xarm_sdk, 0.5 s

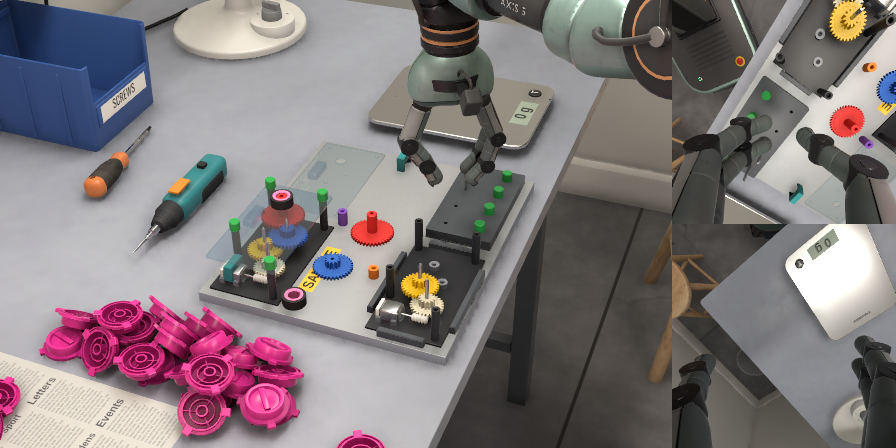R 622 -18 216, 0 0 -100, 0 100 0, 126, tips 0 -75 146, 12 74 147, -12 74 147. L 345 296 91, -6 -1 -100, 41 91 -3, 22, tips 0 20 145, 12 -19 147, -12 -19 146. Base. Camera -415 923 735, 69 -43 -59, -55 -83 -4
right.set_servo_cartesian([622.2, -18.4, 216.1, -179.9, -0.1, 180.0])
right.set_gripper_position(850)
right.move_thumb(0.0, -74.9, 145.6)
right.move_index(11.5, 73.6, 146.7)
right.move_middle(-11.5, 73.6, 146.7)
left.set_servo_cartesian([344.6, 296.0, 91.2, -178.1, -3.2, 155.7])
left.set_gripper_position(150)
left.move_thumb(0.0, 20.3, 145.3)
left.move_index(11.5, -19.1, 146.6)
left.move_middle(-11.5, -19.0, 146.3)
base.move(0.0, 0.0, 0.0)

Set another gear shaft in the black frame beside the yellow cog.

right.set_servo_cartesian([622.3, -18.4, 216.0, -179.9, -0.1, 180.0])
left.set_servo_cartesian([387.2, 241.7, 80.9, -176.1, -5.4, 140.9])
left.set_gripper_position(147)
left.move_index(11.5, -18.9, 146.6)
left.move_middle(-11.5, -19.1, 146.2)
base.move(0.1, 0.0, 0.0)
